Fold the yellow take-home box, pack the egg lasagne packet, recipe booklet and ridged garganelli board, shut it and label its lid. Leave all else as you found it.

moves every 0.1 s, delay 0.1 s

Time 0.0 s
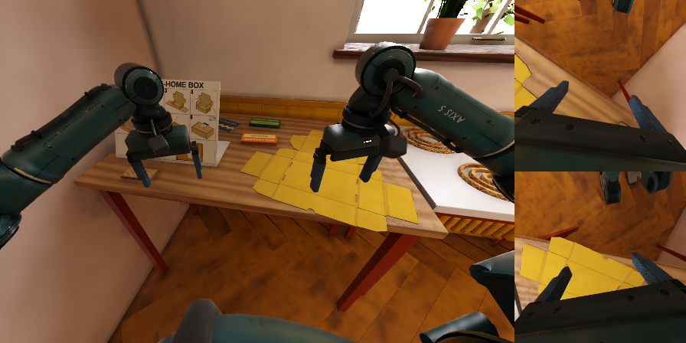C539 R548568325500600500404500473110e612546305 L453575336500600500403500474110e407552285 E485539

hold
R500497500 L500498500
R500491500e500491500 L500491500e500491500
R500483500e500482500 L500482500e500482500
R500476500e500477500 L500476500e500477500
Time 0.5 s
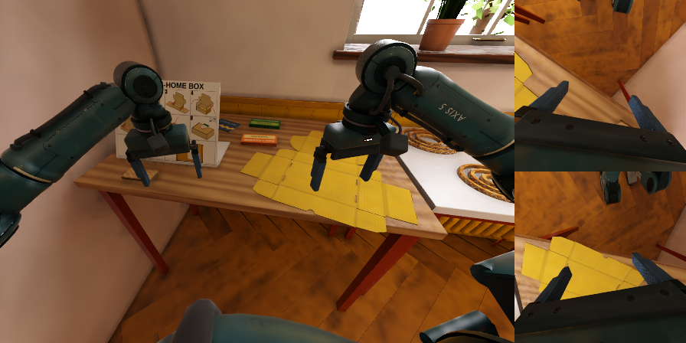C539 R548568325500600500404500473110e612546305 L453575336500600500404500474110e407552285 E485539

R500473500e499477501 L500473500e501476501
R500476500e499478501 L500476500e501477501
R500480500e500479500 L500479500e500479500
R500480500e500479500 L500480500e500480500
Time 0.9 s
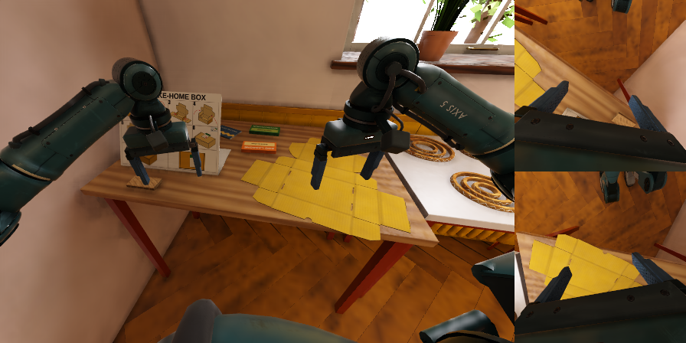C539 R548567325500600500404500473110e612546306 L453573336500600500403500474110e408552285 E485539

R500480500e500480500 L500480500e500480500
R500484500e501482499 L500484500e499482499
R500490500e502486498 L500491500e499487499
R500497500
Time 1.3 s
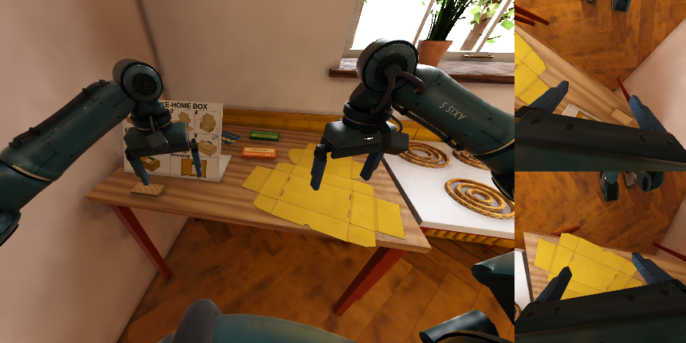C539 R548567326500600500404500473110e612546306 L453574336500600501404500474110e408552285 E485539

hold
hold
hold
hold
L500499500 B502500496
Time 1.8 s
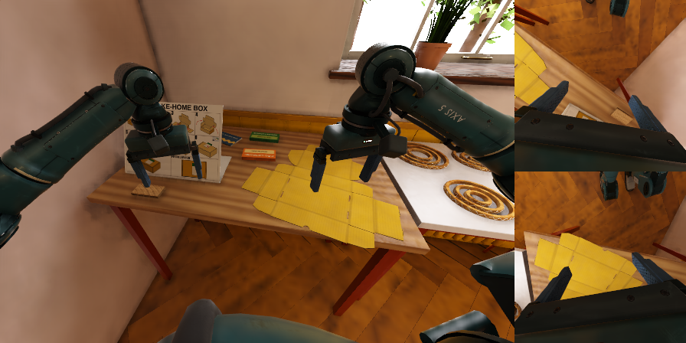C539 R548568325500600500404500473110e612545305 L453575336500600500404500474110e407551285 E485539

B507499487
B513498475
B520498462
B526497450
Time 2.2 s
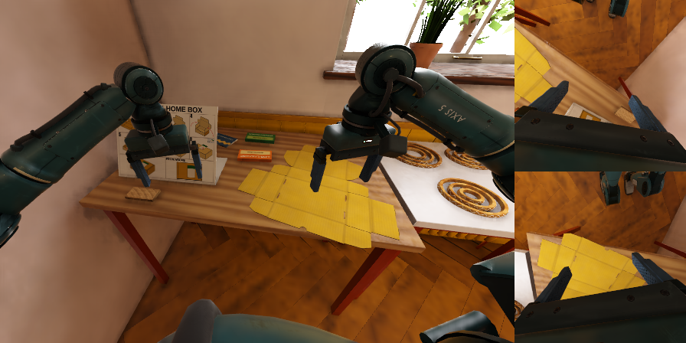C539 R548568326500600500404500473110e612545306 L453575336500600501404500474110e407551285 E485539

B531496440
B534495432
B537494427
B539494423
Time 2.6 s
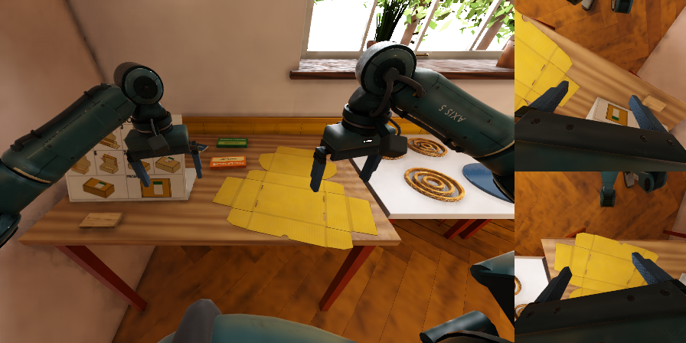C539 R548568325500600500404500473110e612545305 L453575336500600500404500474110e407551285 E485539

B540494422
B540494423
B538494426
B535494431
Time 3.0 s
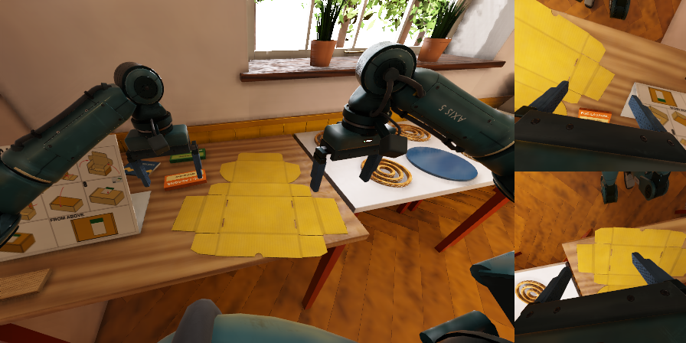C539 R548568325500600500404500473110e612545305 L453575336500600500404500474110e407551285 E485539

B531495439
B526496448
B520497460
B514498472
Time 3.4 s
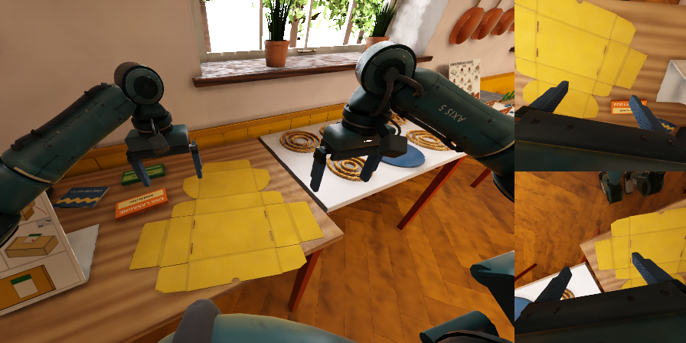C539 R548568325500600500404500473110e612545305 L453575336500600500403500474110e407551285 E485539

B508500485
hold
hold
hold
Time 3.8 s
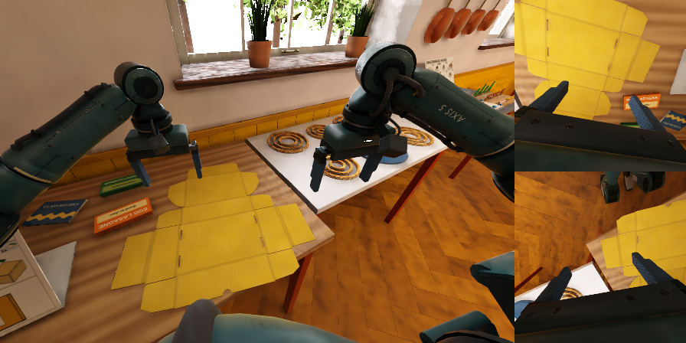C539 R548568325500600500404500473110e612545305 L453575336500600500404500474110e407551285 E485539

hold
hold
hold
hold
E508508
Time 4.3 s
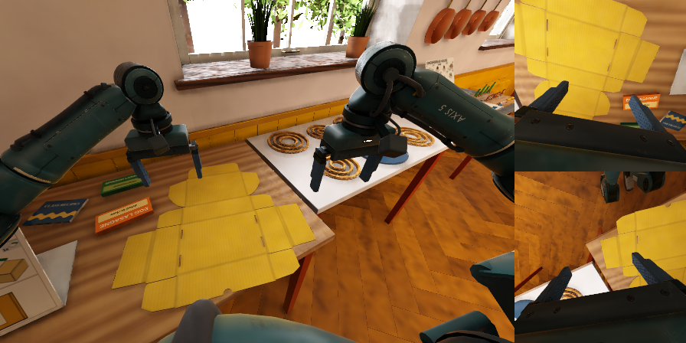C539 R548568325500600500404500473110e612545305 L453575336500600501403500474110e407551285 E485539

E530527
E556550
E569562
E560554
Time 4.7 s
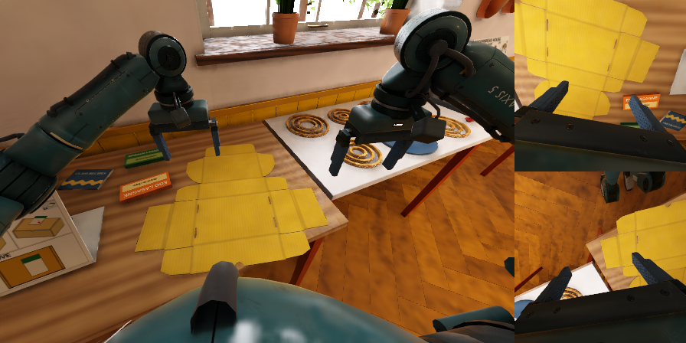C546 R560566320500600500401500487110e621543291 L468572344500600501401500487110e416549299 E493546

hold
hold
hold
hold
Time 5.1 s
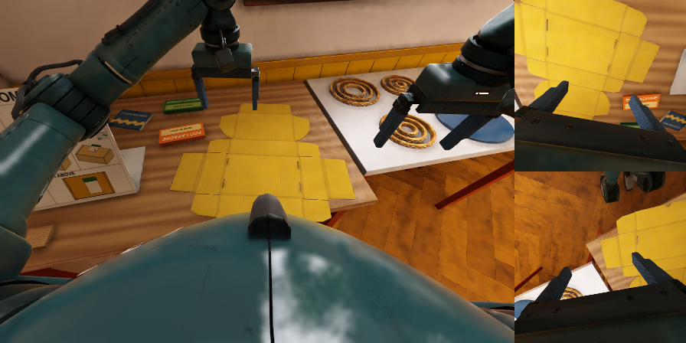C554 R575563311500600500400500503110e630540273 L487570350500600501400500504110e428546315 E503554

hold
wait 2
R489513514501500500460e495497509 L503512504501500500460e498498500
R479526528501500500460e490494519 L506525508501500500460e495495499
R473534537501500500460e485494525 L507533511501500500460e497494500
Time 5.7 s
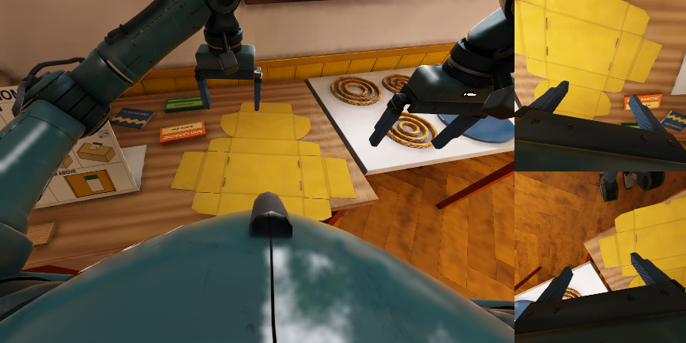C555 R572566315500600501400500504101e629540274 L488573352500600501400500504105e428546315 E503555

R471536539502501500460e480501529 L508534512501500500460e500497500
R470537540502501500460 L508535512502500500460e505503501
R469538541502500500460 L509536512502501499460
R469539541503500500460 L509536512502501499460
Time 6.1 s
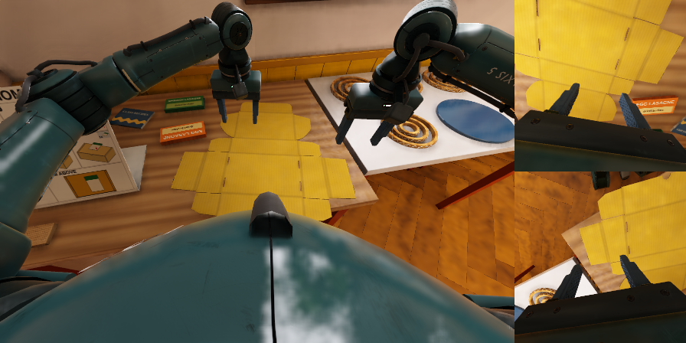C555 R560582331501600502400500505065e621540286 L492588357500600503400500505069e429545315 E503555

R469539541503500500460 L508536512501500500460
R469538540502501500460 L508535512501500500460
R470536540502501500460 L508534511502500500460
R472535538503500501466 L507533510502500500463
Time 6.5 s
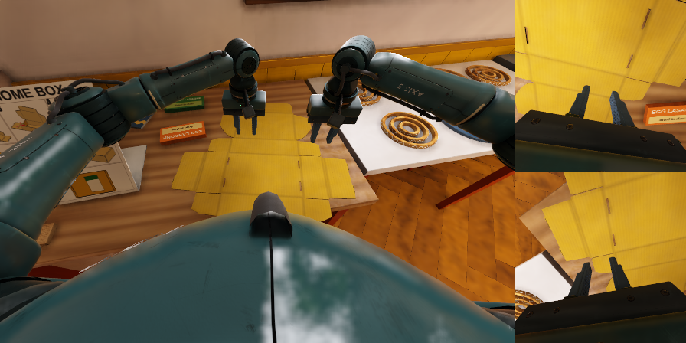C555 R547598348501600504400501505029e607547298 L495603362500600504400500505033e434552315 E503555

R474533535503500501500 L506532508502500500500
R479534528 L504529505
R483533521 L502526502
R490532512 L501522501
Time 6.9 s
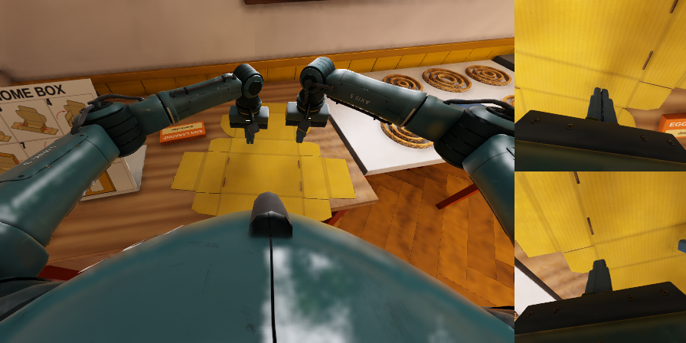C555 R537612361500600506400500505000e592553305 L497616365500600506400499505000e439558314 E503555

R496528506 L500518500
R499521502501500500500 L500512500
R500513500 L500510500
R500508500
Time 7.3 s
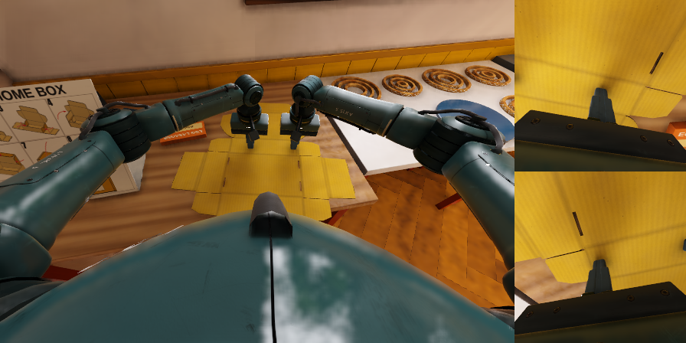C554 R535622363500600507400500505000e586558306 L498621365500600507400500505000e440561314 E503555

R500505501
L500510500500500500500
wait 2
R503505495 L502508494
R505505488 L505507487
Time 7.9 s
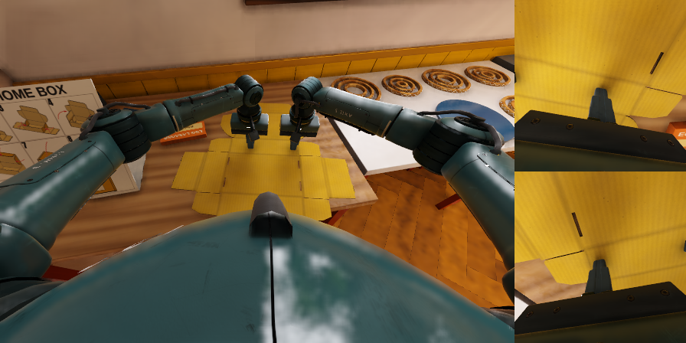C554 R535622363500600507400500505000e586558306 L498621365500600507400500505000e440561314 E503555

R507506483 L507506481
R508506483 L507506482
R505506488 L505506488
R503506493
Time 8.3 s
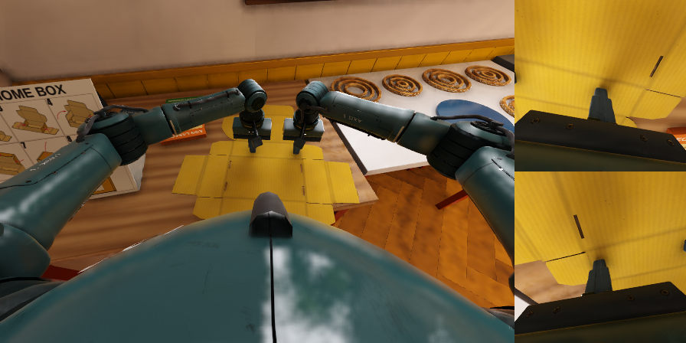C555 R537622358500600508400499505000e592558304 L500621360500600508400500505000e438562313 E503555

L501506496
hold
R504503498
R514492497499500498500
R527481497499501497500
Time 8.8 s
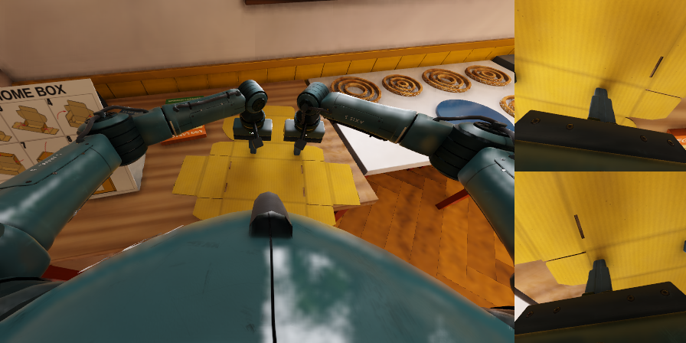C555 R538622357500600508400499505000e593558303 L500621359500600508400500505000e438562313 E503555

R541481498500501497500
R552492498499500497500
R553504498499500497500
R545510498499501497500
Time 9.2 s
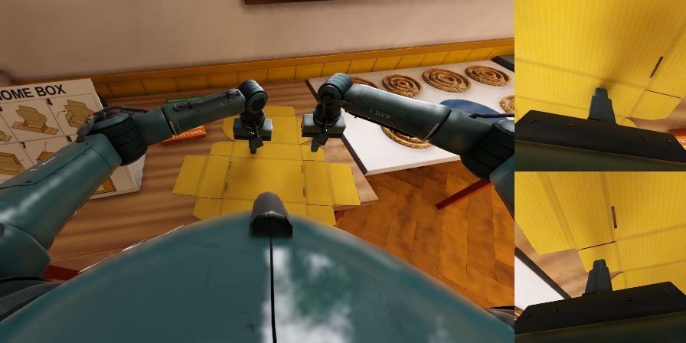C555 R554616356504600507400504506000e603554299 L500621359500600508400500505000e438562313 E503555

R527517498
R511519500500500499500
R502514501
hold
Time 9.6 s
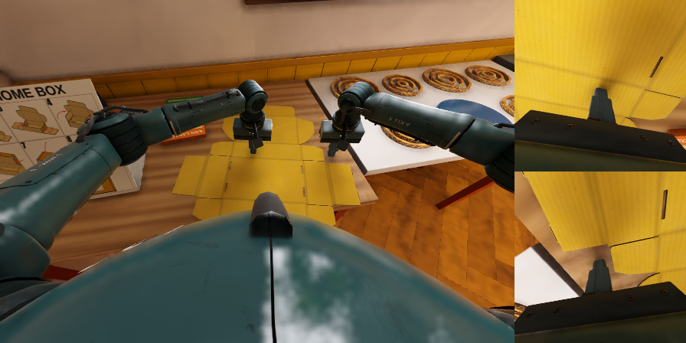C555 R566622355507600506400507506000e609555294 L500621359500600508400500505000e438562313 E503555

hold
R493504500 L500508498
R487504499500501500500 L500510498
R485503499
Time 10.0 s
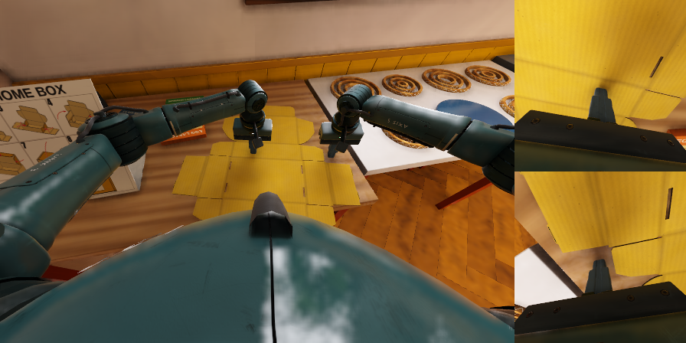C554 R566623355508599506400507507000e608556295 L500621359500600508400500505000e438562313 E503555

R489500499500500502500
R493492500501499511500
R496483500501498521500
R491479501502497528500
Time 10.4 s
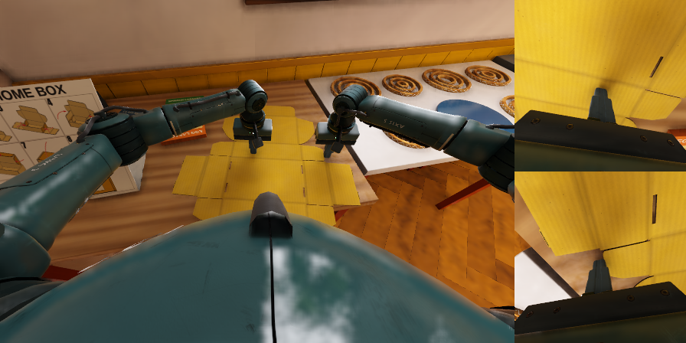C555 R563622355502600507400502507000e609556294 L500621359500600508400500505000e438562313 E503555

R485480502502498529500 L500510498
R474482503502499523500
R464484503501499514500
R452494503500499505500
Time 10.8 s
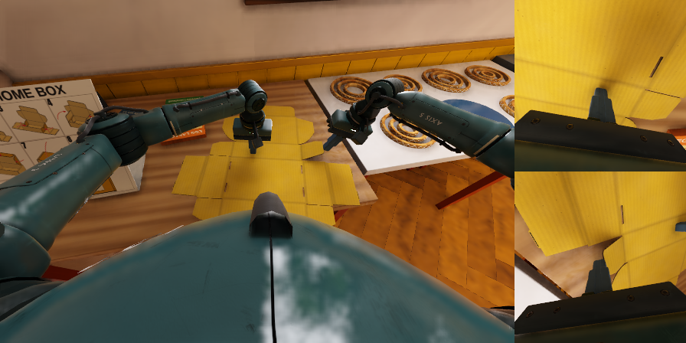C554 R558613355466593509406465504000e616557287 L500621360500600508400499505000e438562313 E503555

R448507504499500499500
R455513505499500496500
R463523504500500495500 L498508498
R474530503500501495500 L488495499499500501500
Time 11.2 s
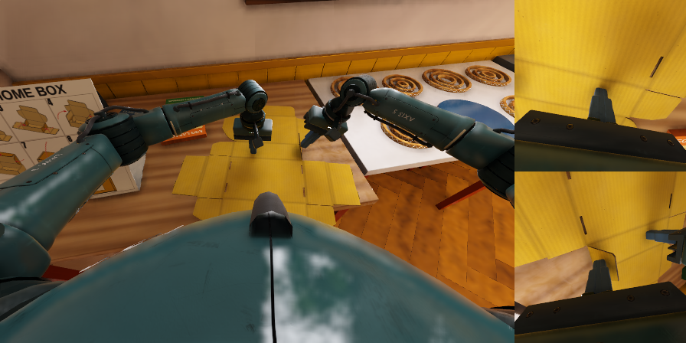C554 R539613356464593509407463503000e607559295 L500621359500600508400500505000e438562313 E503555

R486530502500501496500 L473481501499500502500
R494518500500500497500 L454479505500500502500
L441489505500500502500
R499511498 L435500506500500502500e453493487
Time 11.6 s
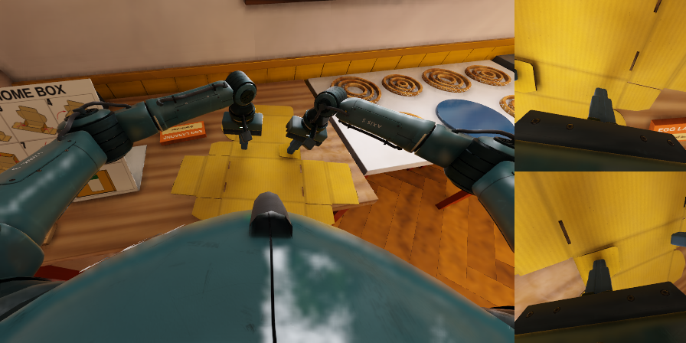C554 R531621358469595510405469504000e599562299 L489615360498600507400498505000e429560313 E503555

L437501507500501502500
R499511498499500500500 L445505506500501503500
L456512504
L474517503
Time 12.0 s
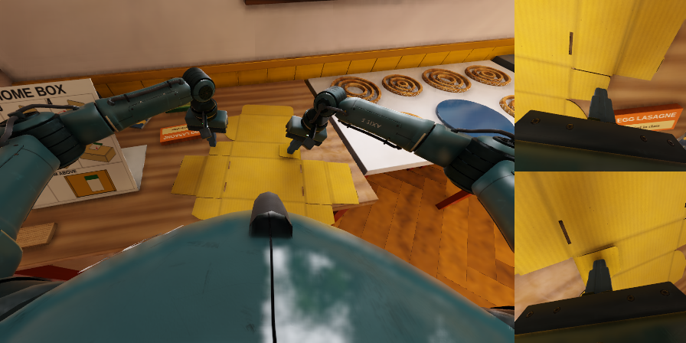C554 R531621358470595510405469504000e599562299 L464615362495600508400495506000e412557306 E503555

L490519502500500501500
L499514501
hold
hold
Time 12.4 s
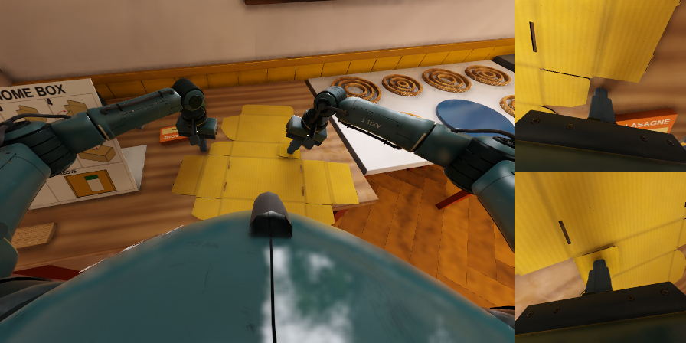C554 R531621358469595510405469504000e599562299 L457621362494599508400493506000e409560304 E503555

R499510498 L507504500499499500500
L513504499500498500500
L515502499
L511500499499500498500
